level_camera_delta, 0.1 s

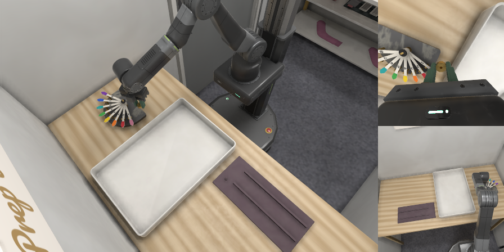R -286 921 636, 1 100 0, 95 -1 -32, 24. Base. Camera 1864, -6 87 49, 100 7 0

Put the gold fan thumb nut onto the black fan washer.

R454501529501480501476 B500500500
